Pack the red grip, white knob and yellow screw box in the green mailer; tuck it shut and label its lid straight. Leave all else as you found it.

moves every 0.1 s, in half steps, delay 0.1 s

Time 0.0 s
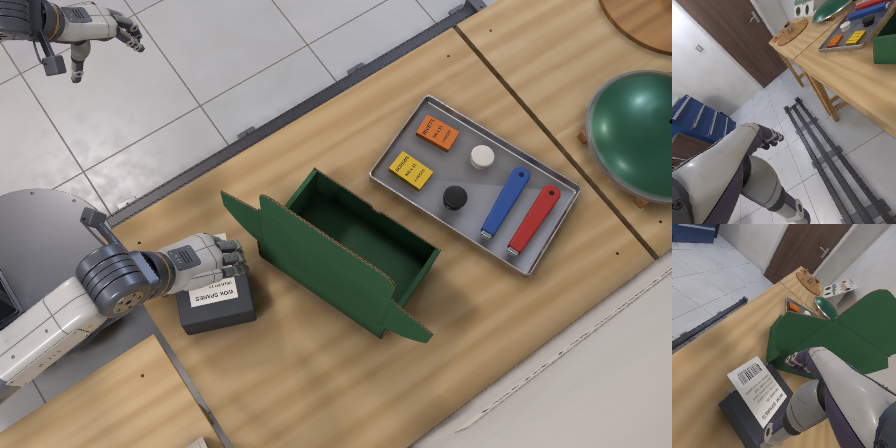C569 R463770335500600500581500559096t515488623i521606624m504606625r487607622l472604602e380733271 L418768427500600500419500441096t515512623i521394624m504394625r487393622l472396602e339773435

hold
L521496514e522494526
L553488538e556480568
L577474558e582460600
L584458563e591446607
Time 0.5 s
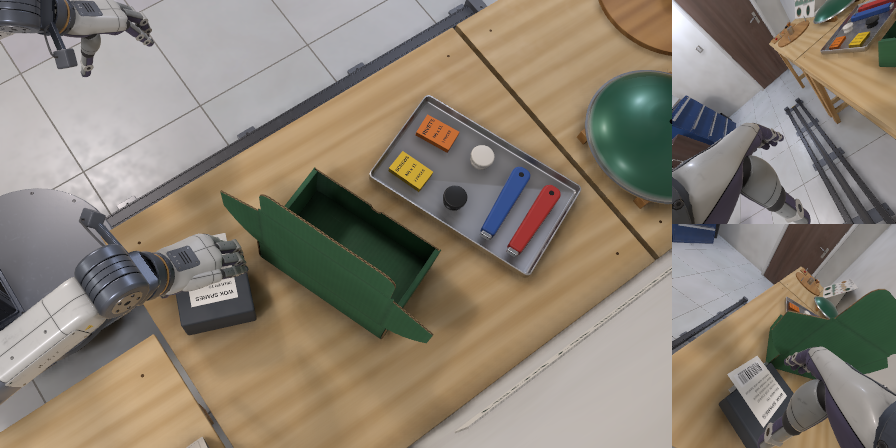C569 R463770335500600500581500559096t515488623i521606624m504606625r487607622l472604602e380734271 L424767431500600500419500441096t515512623i521394624m504394625r487393622l472396602e343772440

L562458547e569450579
L530476522e535472539
hold
L498500498
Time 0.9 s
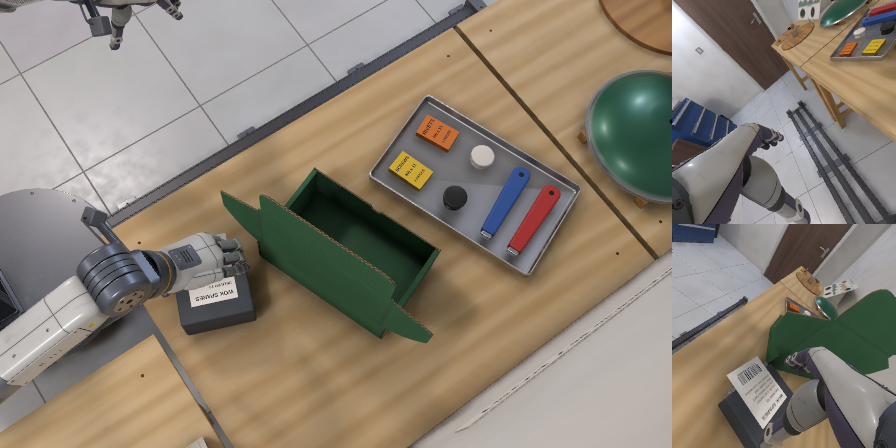C569 R464770336500600500581500559096t515488623i521606624m504606625r487607622l472604602e380733271 L434761439500600500419500441096t515512623i521394624m504394625r487393622l472396602e357763456

hold
hold
B503500495
B507500487
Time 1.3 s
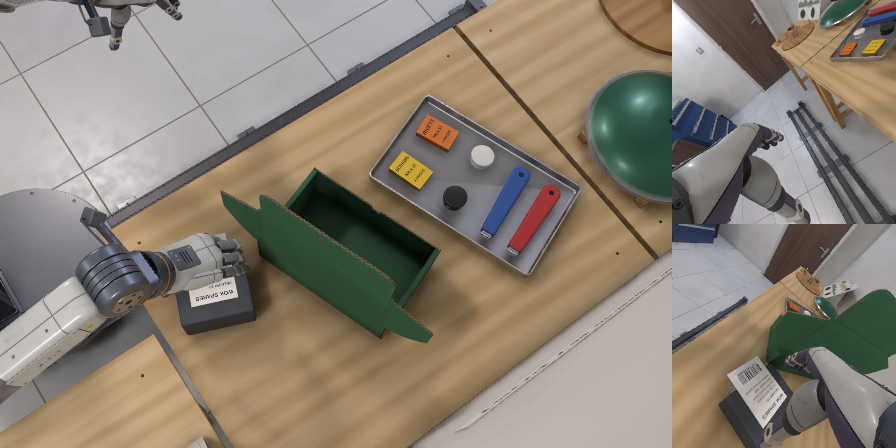C569 R463770335500600500581500559096t515488623i521606624m504606625r487607622l472604602e380733271 L434761439500600500419500441096t515512623i521394624m504394625r487393622l472396602e357763456

B511500478
B516500470
B521501462
B526502453
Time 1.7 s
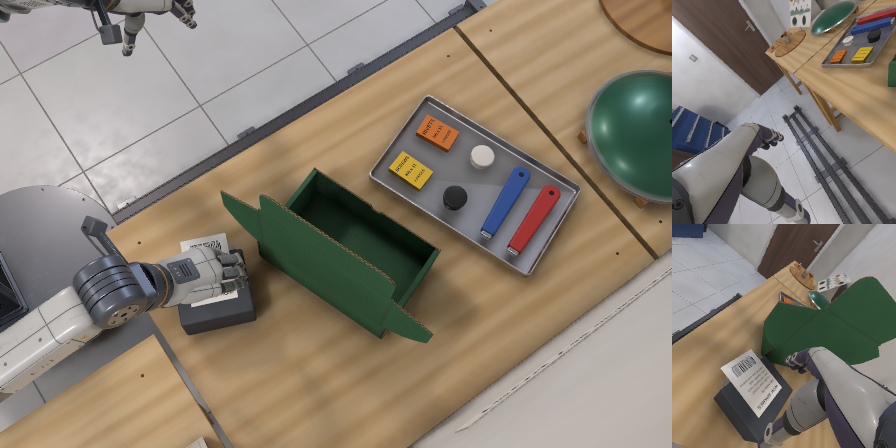C569 R464769330500600500585500553096t515488623i521606624m504606625r487607622l472604602e377733271 L442761434500600500415500447096t515512623i521394624m504394625r487393622l472396602e364763457

B530502446
B535504439
B538506434
B542509428
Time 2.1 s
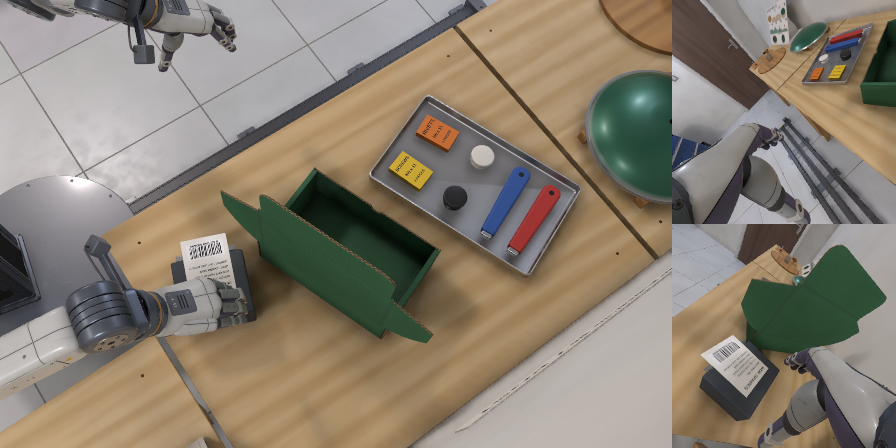C569 R465770318500600500592500539096t515488623i521606624m504606625r487607622l472604602e370733273 L459761425500600500408500461096t515512623i521394624m504394625r487393622l472396602e385763459

B545512422
B548515418
B548518417
B549522414
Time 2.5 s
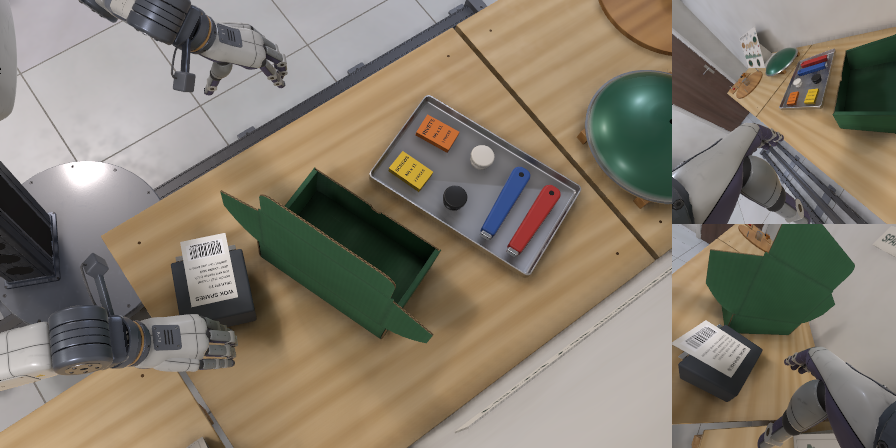C569 R461769306500600500599500517096t515488623i521606624m504606625r487607622l472604602e359733282 L480761411500600500402500483096t515512623i521394624m504394625r487393622l472396602e414763461

B548525413
B548529412
B545531414
B542533415
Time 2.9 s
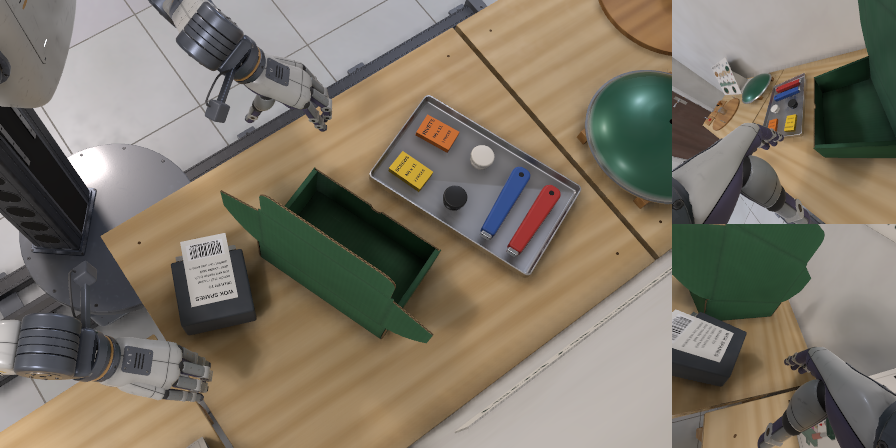C569 R453770298500600500600500492096t515488623i521606624m504606625r487607622l472604602e348733300 L497761396500600500400500508096t515512623i521394624m504394625r487393622l472396602e446763459

B538534416
B533534421
B530534424
B525533430
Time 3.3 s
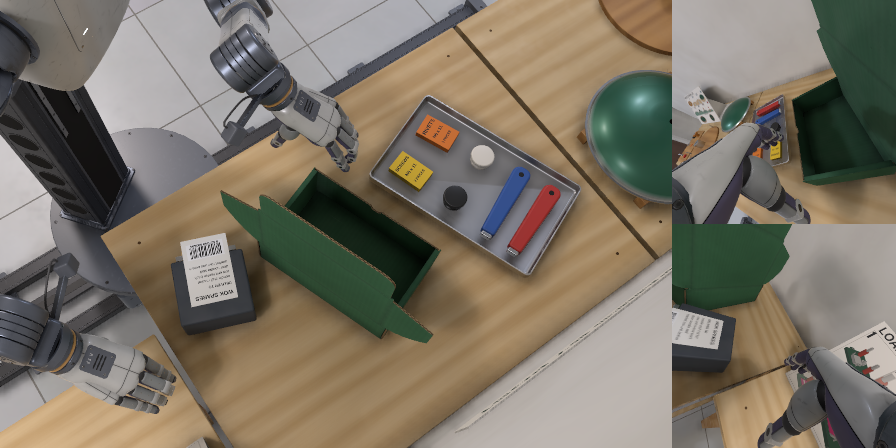C569 R440770297500600500595500469096t515488623i521606624m504606625r487607622l472604602e340733324 L506761382500600500405500531096t515512623i521394624m504394625r487393622l472396602e472763455

B521531436
B517528443
B514525449
B511521456
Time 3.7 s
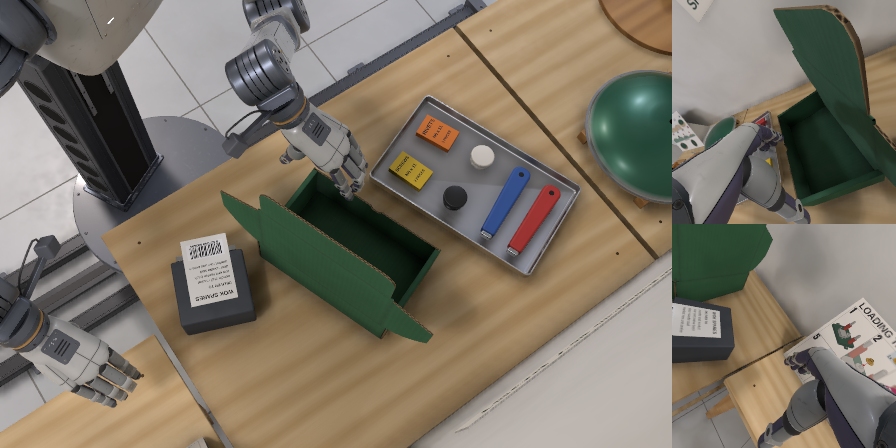C569 R428770301500600500588500453096t515488623i521606624m504606625r487607622l472604602e334733346 L508761372500600500412500547096t515512623i521394624m504394625r487393622l472396602e489763450

B508517464
B505513473
B503509482
B502505491
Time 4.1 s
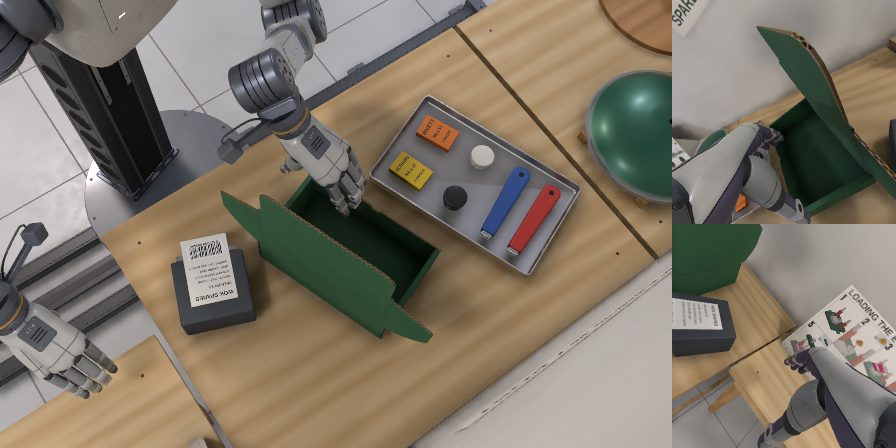C569 R421770305500600500583500444096t515488623i521606624m504606625r487607622l472604602e332733360 L508761368500600500417500556096t515512623i521394624m504394625r487393622l472396602e497763447

hold
hold
hold
hold
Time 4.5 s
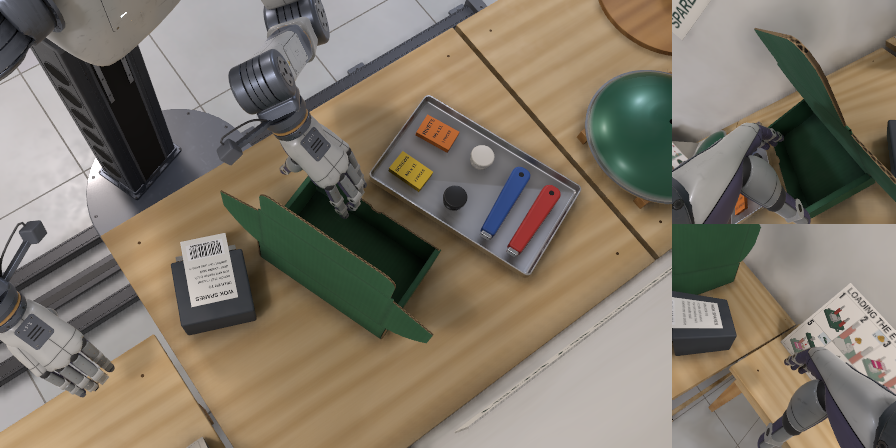C569 R420770305500600500583500444096t515488623i521606624m504606625r487607622l472604602e332733362 L508761367500600500417500556096t515512623i521394624m504394625r487393622l472396602e498763446

hold
hold
R506500500t500501500i500499500m500499500r500499500l500499500 L498504501t500499500i500501500m500501500r500501500l500501500
R533494499502498499500t500512501i500488501m500488500r500488500l500491505 L488526507492504506500t500489501i500512501m500512500r500512500l500509505
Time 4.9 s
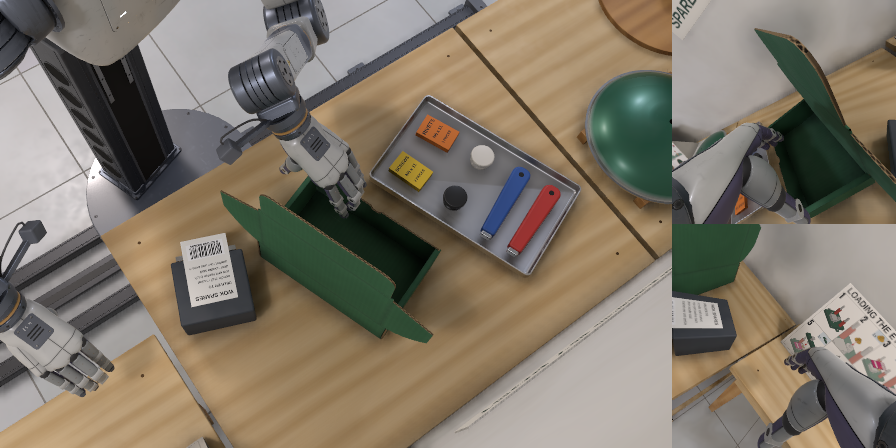C569 R420770305500600500583500444096t515488623i521606624m504606625r487607622l472604602e332733362 L508761367500600500417500556096t515512623i521394624m504394625r487393622l472396602e498763446

R567486497505496497500t500512501i500486501l500492504 L473550516484510512500t500488501i500514501r500512500l500508504
R596476499505492495500t500514501i500487500m500488500r500489500 L463564521479514517500t500486501i500513500m500512500r500512500
R605468501505492495500t500513500i500488500m500488500r500488500l501489503 L459562522477514517500t500487500i500512500m500512500r500512500l501511503e469536591
R606458506507492496500t500512500i500488500m500488500r500488500l500487502 L467562516482510514500t500488500i500512500m500512500r500512500l500513502e495518581
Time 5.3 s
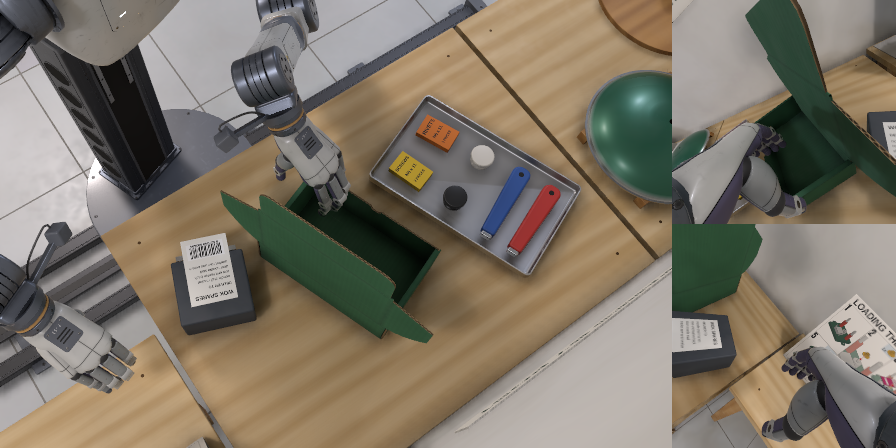C569 R434767305502600503584500446073t515503625i521590625m504592625r488593622l473593608e336734350 L502770370492599490421500562074t515498625i521410625m504408625r488407622l473407608e494769456

R599450510507492496500t500512500i500489500m500488500r500489500l500488501 L479558509t500488500i500512500m500512500r500512500l500512501e511506561
R595440515507492496500t500504500i500495500m500495500r500495500 L493540502t500489500i500511500m500512500r500512500l500507499e510500532
R590434518508492494500t500503500i500497500m500495500r500495500l499499499 L498518499499500502500t500491500i500505500m500507500r500505500l500506499e503502511
R579424521508492494500t500502500i500498500m500496500r500496500l499500500 Lt500498500i500504500m500505500r500505500l500503500
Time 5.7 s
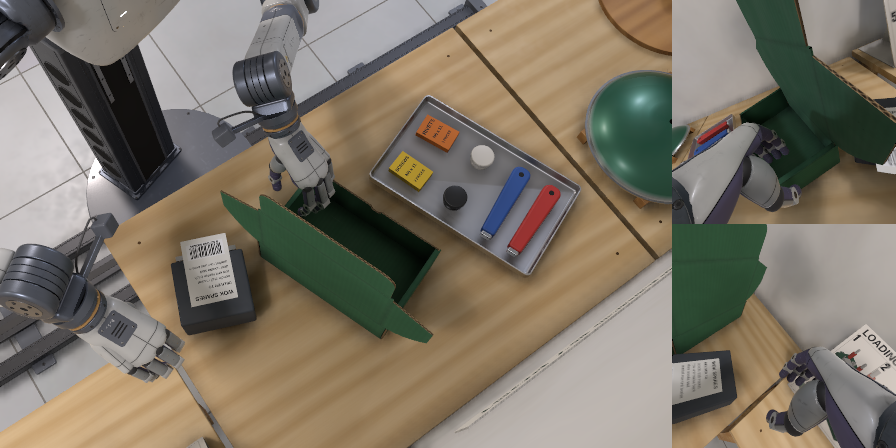C569 R454756307504600508587500451050t515514625i521578625m504580625r488581622l473579610e348726329 L498779371487598485423500564043t515483625i521425625m504423625r488423622l473421609e493771468

R569418522510490494500t500503500i500497500m500499500 Lt500497500m500503500r500503500l500503500
R550416522509492496500t501515498i500491499m500496499l500499500 Li500503500m500502500
R535422518507494496500t500504500i500498500m500498500e528430466 Lt500498500i500501500
R520446511505496495500t500498500i500503500m500499500 Lr500501500
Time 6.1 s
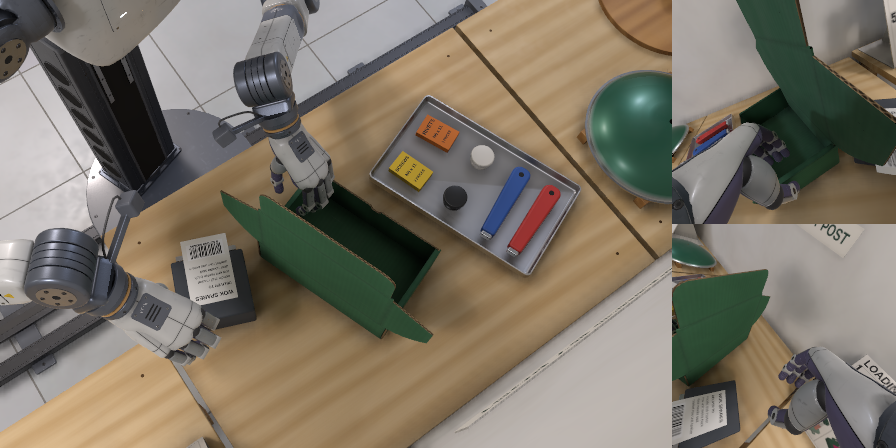C569 R466741311506599514590501456036t516523624i521572625m504576625r488577622l472579609e358707314 L498779371486598484423500564037t515479625i521428625m504427625r488426622l473425609e494771468

R509474506 Li500499500
hold
R500500500
hold
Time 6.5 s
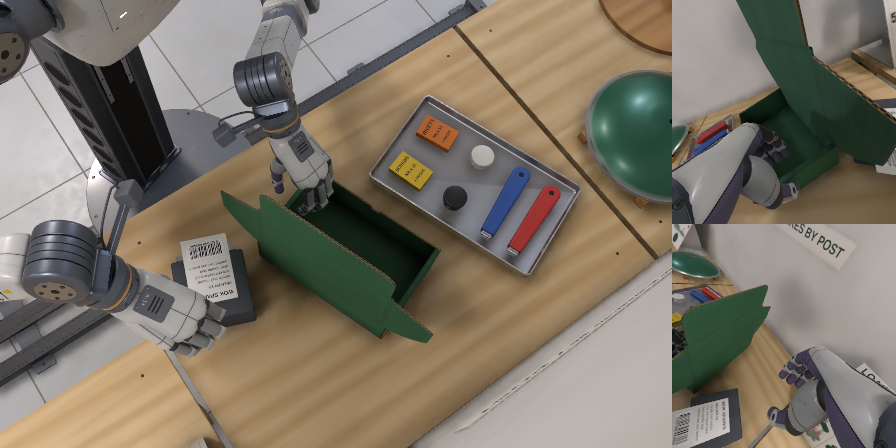C569 R467736313508598516590500457044t515518624i521577625m504576625r488577622l472579609e360703312 L498779371486598484423500564037t515479625i521428625m504427625r488427622l473425609e494771468

hold
L499514502t500495500i500505500m500505500r500505500l500504500
L499528504500498500500
L499542504t500495500i500505500m500505500r500505500l500505500
L501542502t500495500i500505500m500505500r500505500l500505500
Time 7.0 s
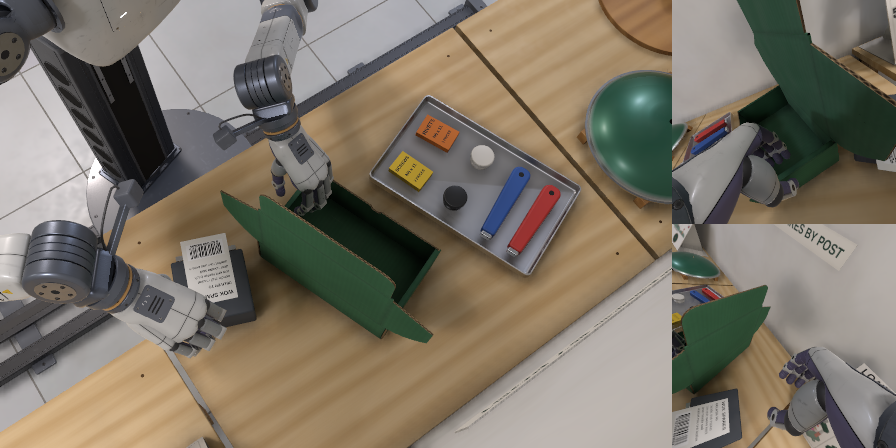C569 R467736313508598516590500457044t515518624i521577625m504576625r488577622l472579609e360704312 L498783371486598484423500564028t515475625i521432625m504431625r488432622l473429609e493772470

L499536502t500495500i500505500m500505500r500505500l500505500
L500526500t500495500i500505500m500505500r500505500l500505500
L500514500t500495500i500505500m500505500r500505500l500505500
Lt499495500i500505500m500505500r500505500l500505500
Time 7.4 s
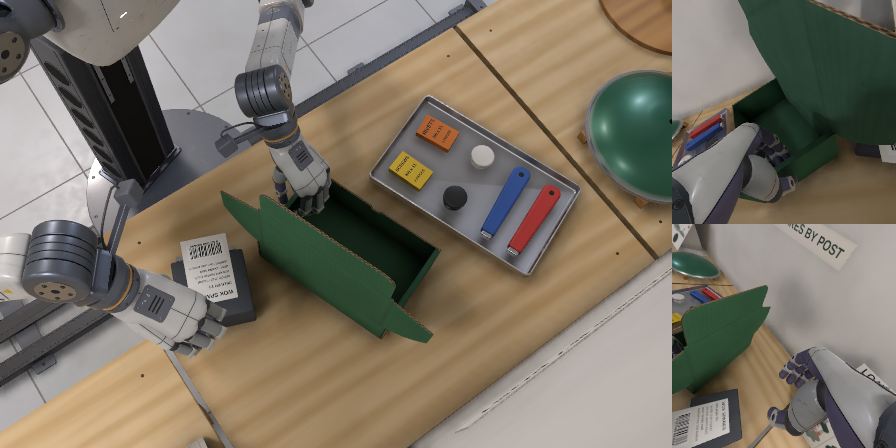C569 R467736313508598516590500457044t515518624i521577625m504576625r488577622l472579609e360704312 L498789372486598484423499564016t516469625i521438625m504437625r488438622l473435609e491772473

L500500500t499495500i500505500m500505500r500505500l500505500
Lt500495500i500506500m500505500r500505500l500505500
Lt500499500i500501500m500505500r500505500l500505500
Lm500506499r500506500l500505500
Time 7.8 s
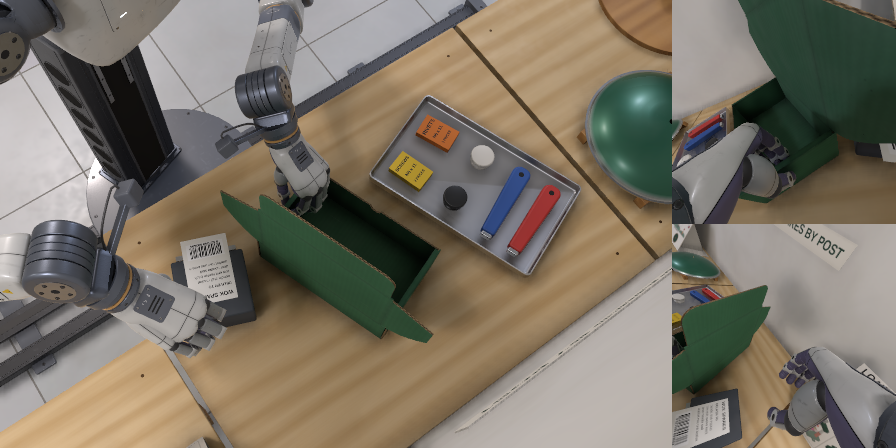C569 R467736313508598516590500457044t515518624i521577625m504576625r488577622l472579609e360704312 L498789372487598484423500564007t515465625i521442626m504443626r488444622l472441609e491772473

Lt501490497i500507498m500502499r500505500l500506500
L500500500500502500500t502480493i499511496m500503497r500503499
L504500501500508500500t503473489i499513495m500504497r501504498
L510500503500516500500t502475490
